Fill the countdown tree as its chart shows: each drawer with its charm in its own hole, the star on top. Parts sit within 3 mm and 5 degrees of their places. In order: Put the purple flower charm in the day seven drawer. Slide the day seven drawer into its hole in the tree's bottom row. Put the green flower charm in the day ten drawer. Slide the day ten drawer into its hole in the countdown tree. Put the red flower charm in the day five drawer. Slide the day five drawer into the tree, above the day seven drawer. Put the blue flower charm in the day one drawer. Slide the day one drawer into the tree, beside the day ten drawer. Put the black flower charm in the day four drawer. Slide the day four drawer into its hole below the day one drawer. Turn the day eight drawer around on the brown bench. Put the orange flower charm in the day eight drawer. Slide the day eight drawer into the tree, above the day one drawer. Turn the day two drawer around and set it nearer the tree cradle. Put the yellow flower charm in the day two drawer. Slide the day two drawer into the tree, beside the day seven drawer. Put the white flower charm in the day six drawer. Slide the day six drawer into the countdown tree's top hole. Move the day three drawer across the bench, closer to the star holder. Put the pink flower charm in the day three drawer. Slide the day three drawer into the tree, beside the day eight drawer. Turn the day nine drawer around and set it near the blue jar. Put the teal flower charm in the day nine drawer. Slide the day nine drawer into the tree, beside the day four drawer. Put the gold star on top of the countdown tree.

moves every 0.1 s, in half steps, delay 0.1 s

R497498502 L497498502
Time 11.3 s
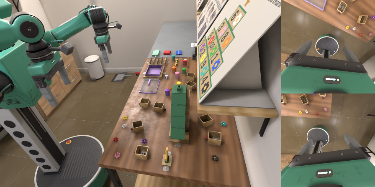C536 R421578365499600501500501400110e344519314 L441596470499600500500500400110e411555557

B502501498
B509504493
B518509486
R505500504 B527513478
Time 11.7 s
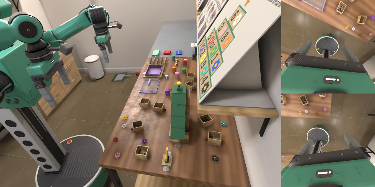C536 R421578365499600501499501400110e344519314 L441595469499600500499500400110e413555557

B535516472
B542519467
B548521462
B553523458
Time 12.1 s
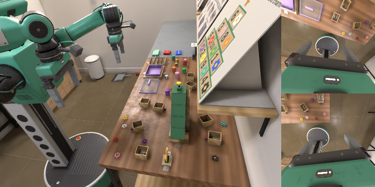C536 R431578362499600501489501401110e348519318 L461596464499600500490500401110e436555554

B556524456
B558526454
L501500502 B557525455
L497498502 B556525455
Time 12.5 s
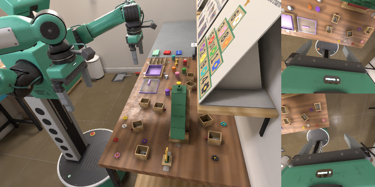C536 R442578356499600501476501403110e354519324 L486596453499600500476500403110e473555546

B553523458
B549522461
B543519466
B536516471
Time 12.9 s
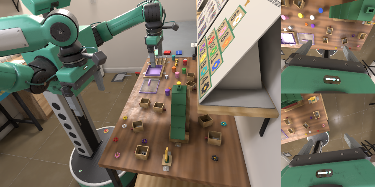C536 R452578349499600501464501407110e360519329 L508596440499600500464500407110e507555534

B528513477
B519509484
B510505491
hold
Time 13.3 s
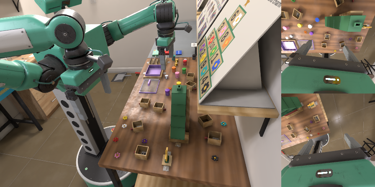C536 R456578345499600501459501409110e363519331 L517596433499600500459500409110e525555525

hold
hold
hold
hold
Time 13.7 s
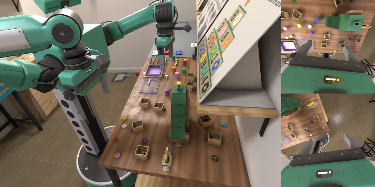C536 R455578345500600501458501409110e363519331 L517595433499600500458500409110e526555524

hold
hold
hold
L492508496498502497460
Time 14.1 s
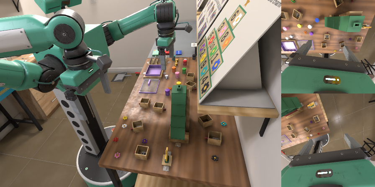C536 R456578345499600501458501409110e364519331 L517596433499600500458500409110e526555524

L486520486497504492460
L476542471496508491460
L462560458494510487465
L454574449491510487500
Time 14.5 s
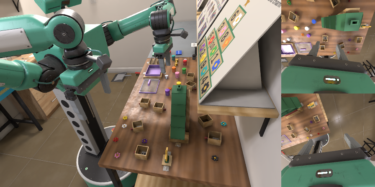C536 R456578345499600501458501409110e364519331 L514601429504600499455500411057e527557521

L451580444491510487500
L450582442491510487500e497526435
R499498503 L450580442491510487500
L450580442491510487500
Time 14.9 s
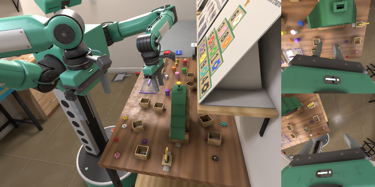C536 R456578345499600501458501409110e364519331 L503621415515599492448501414039e527562508

L449580441489510488500
L450578439489510488500
L451580441489510488500
L452580443491508489500e475540426
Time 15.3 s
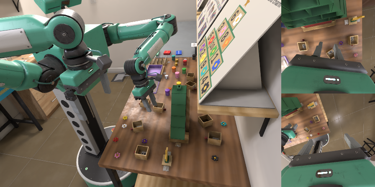C536 R456578345499600501458501409110e364519331 L492639401523596484442501418039e525571492

L451580444491508489500
L453576447491508489500
L458570451491508489500
L472548466492508491500
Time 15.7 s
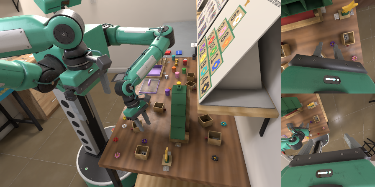C536 R456578345499600501458501409110e364519331 L482656388529593477437500422039e519580476

L485528481494506494500
L496512493
hold
L499498503
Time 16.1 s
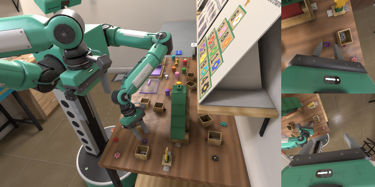C536 R456578345499600501458501409110e364519331 L479662384532591473435500424039e515586470

hold
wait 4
L498496504
hold
hold
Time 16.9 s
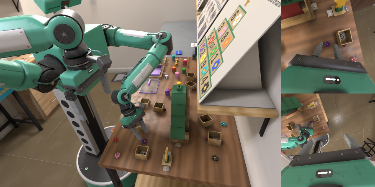C536 R456578345499600501458501409110e364519331 L479662384532591473435500424039e515586470

hold
L501508502e498500497
L503520501499500498500
L503534501
L501542502
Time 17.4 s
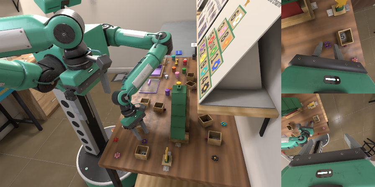C536 R456578345499600501458501409110e364519331 L479664384532591472435500424039e515586470

L501534502
L499522503
L499508503
L499500503500500500461
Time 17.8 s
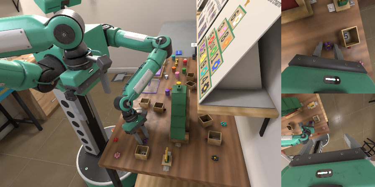C536 R456578345499600501458501409110e364519331 L480672384532590472435500424039e514591469

hold
hold
hold
L498496501
L498482501
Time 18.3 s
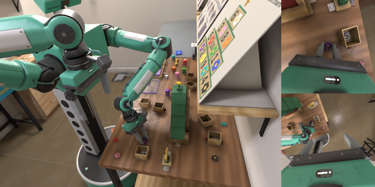C536 R456578345499600501458501409110e364519331 L480672384532591472435500424026e514592469

L503466508e505476504
L519458533500502500500e523464531
Re504502499 L535456561e537464559
L551464584500502500500e545468586
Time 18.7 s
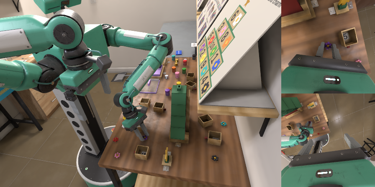C536 R456578345499600501458501409110e364520331 L481666386532590472435500424026e516587472

L561474596500504500500e546468602
L563484602e541474612
L561486603501504502500
L561490603502504499500
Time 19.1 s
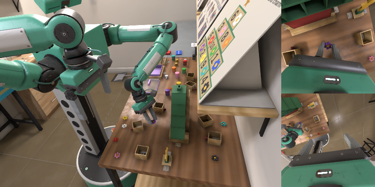C536 R456578345499600501458501409110e364519331 L494660406532590471433500426026e526580494

L561490603502504499500e518484628
L562492605500504500500e508478631
L561492603500506500500e498478631
L561494606502506499500e488482630
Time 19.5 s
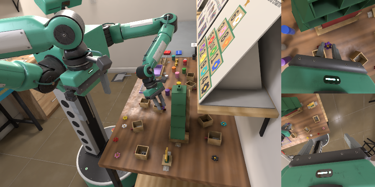C536 R456578345499600501458501409110e364520331 L508659429531590470430500429026e530576523

L561496606501504502500e478488633
L561494606500506500500e467488635
L558496605500506500500e459488626
L558496605500506500500
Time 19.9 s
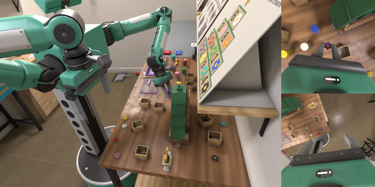C536 R456578345499600501458501409110e364519331 L521657452529590469427500432026e525572553

L560496604502506499500
L559496603502508499500
L560498604500508500500e432522600
L561498603500508500500
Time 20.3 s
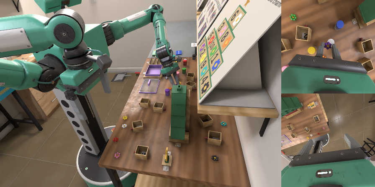C536 R456578345499600501458501409110e364519331 L532657472528590468424500435026e512572579

L561498603502508499500
L565498601502508499500
L568500599502508499500
L570500598502506499500
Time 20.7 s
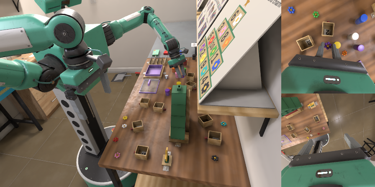C536 R456578346499600501458501409110e364519331 L546657495525590466420500440026e497577596

L571500597500506500500
L573498596500508500500
L572498594502508499500e491498504
L575498594502506499500
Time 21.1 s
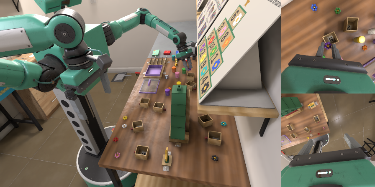C536 R456578346499600501458501409110e364519331 L564657519523590464416499446026e490579602

L575500592502506499500
L574502593502506499500
L575502592502506499500
L578502592502506499500e533498471
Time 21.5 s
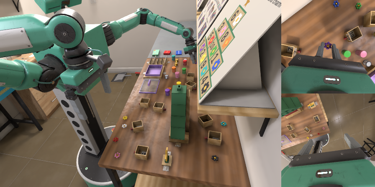C536 R456578346499600501458501409110e364519331 L580658539521590463413499450026e491579602

L576502589502506499500e544496461
L575504587502506499500
L569508579503504498500
L549512556503504498500
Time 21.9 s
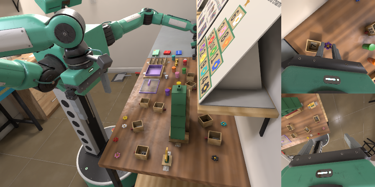C536 R456578346499600501458501409110e364519331 L597659559519590461411499454026e499580594

L528512532
L512506514
hold
L497496499500500500500
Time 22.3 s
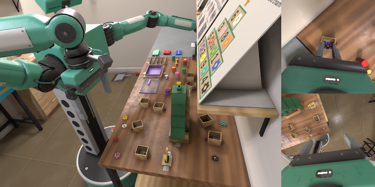C536 R456578346499600501458500409110e364519331 L605661568519590462410500456026e506583587

hold
L497498499
hold
hold
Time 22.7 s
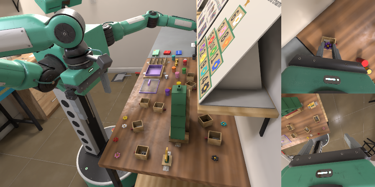C536 R456578346499600501458501409110e364519331 L605661568519590462410500456026e506583587

hold
hold
L496496498
L495496496
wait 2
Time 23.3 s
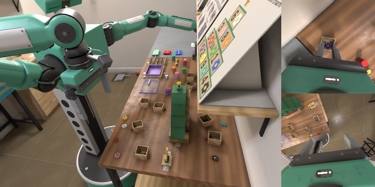C536 R456578346499600501458500409110e364519331 L605661568519590462410500456026e506583588

hold
L499496496
L502496492
L502498492
L502498492
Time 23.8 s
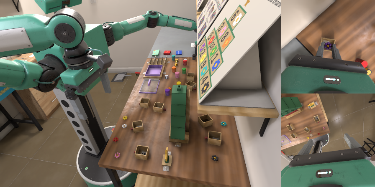C536 R456578346499600501458500409110e364519331 L606661567519590462410500456026e506583587

L501500494
L498504497
L497508499
L497508499
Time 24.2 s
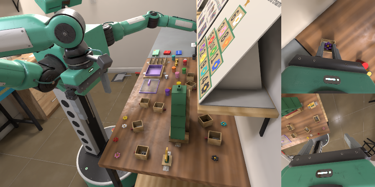C536 R456578346499600501458500409110e364519331 L606663566519590462410500456026e507584586

L497506499501500502500
L496506498
L496508498
L499510498
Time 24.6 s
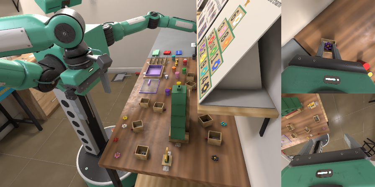C536 R456578346499600501458501409110e364519331 L606665566518591462410499456026e507585585

L500508500
L497506499
L496506501
L496506501
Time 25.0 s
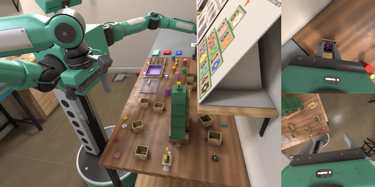C536 R456578346499600501458500409110e364519331 L606667566518591462410499456026e508586585

L497508499
L499506498502500499510
L499502498502500499506
hold
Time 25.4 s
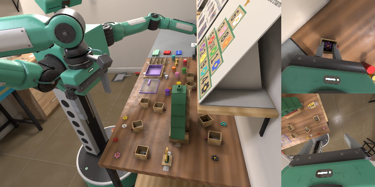C536 R456578346499600501458501409110e364519331 L606669566518591463410500456029e508587584

L497500499
hold
L497500499500500500500
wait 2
L497500499500500500494
hold
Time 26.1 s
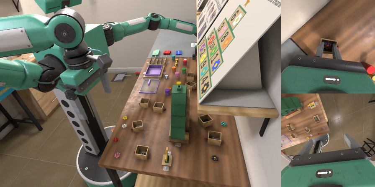C536 R456578346499600501458501409110e364519331 L606669566518591462410500456029e508587584

hold
hold
hold
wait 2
L497480499e502488499
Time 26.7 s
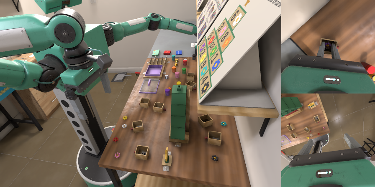C536 R456578346499600501458500409110e364519331 L606669566518591462410500456023e508587584

L497464499e495476503
L497454499501496497500
L497456499499490498540
L496468498497472499540
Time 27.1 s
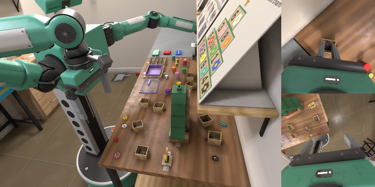C536 R456578346499600501458500409110e364520331 L606664566519591463411500455023e507583586

L496482498497454499540
L493490497498442497500
L491494497497436495500
L491494497497434495500
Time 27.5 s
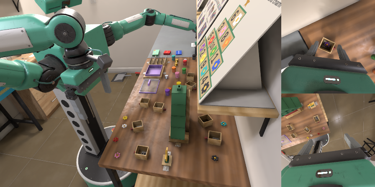C536 R456578346499600501458500409110e364519331 L605659566531590469429500430066e501580593

L492494498497434495500e482498519
L492492498497434495500
L488494501498432497500
L490494499498432497500e502500499
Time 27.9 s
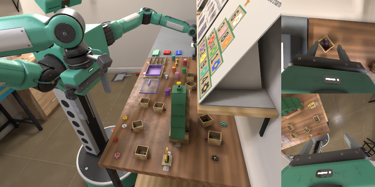C536 R456578346499600501458501409110e364519331 L604659566545589487471501404066e495578598

L488494501499434496500e507508496
L487496502499436496500
L487496502499442496500
L491496501501454497500
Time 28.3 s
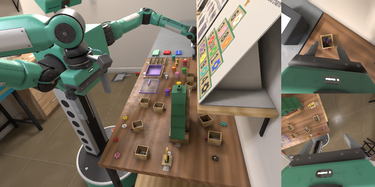C536 R456578346499600501458501409110e364519331 L602658566548587508515501401066e496579597

L494498502501470497500
L497498502502486499500
L497498499500496500500
hold
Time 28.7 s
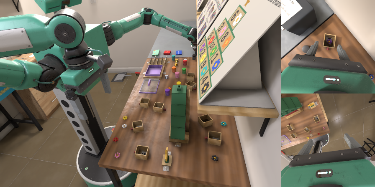C536 R456578345499600501458501409110e364519331 L600658566545586522544501410066e498579595

hold
hold
L499508498
L501522497
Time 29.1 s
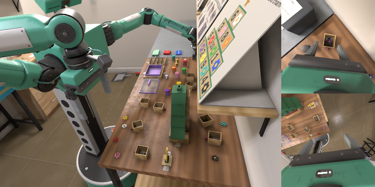C536 R456578346499600501458501409110e364519331 L601659566545587522544500410066e498579595

L502536496
L501542494500498500500
L499534496
Re504500499 L499520498e513500487
